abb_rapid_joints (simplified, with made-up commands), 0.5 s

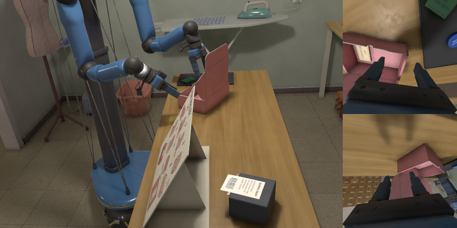R joints -2 -1 111 34 -76 -51, 532 -83 132, 49 55 -67, -79 61 -7, 52. L joints -2 1 118 -1 -104 5, 477 207 117, 25 1 -97, -6 100 -1, 80. Torso joints 770. Base. Camera 1409 -1092 749, -59 65 -48, 77 63 -10
T_ROB_R: MoveAbsJ [-1.6,-1.0,110.7,33.8,-75.6,-50.8], v10, fine, tool0;
T_ROB_R: g_MoveTo 51.8;
T_ROB_L: MoveAbsJ [-1.8,1.4,117.5,-1.0,-104.5,4.7], v10, fine, tool0;
T_ROB_L: g_MoveTo 79.9;
Set_torso [770.2];
Set_base [0.0,0.0,0.0];

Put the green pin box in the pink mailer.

T_ROB_R: MoveAbsJ [-1.6,-1.0,110.7,33.7,-75.5,-50.8], v10, fine, tool0;
T_ROB_L: MoveAbsJ [3.6,-6.6,126.7,-1.2,-106.4,22.0], v150, fine, tool0;
T_ROB_L: g_MoveTo 73.9;
Set_base [0.0,-0.1,0.0];
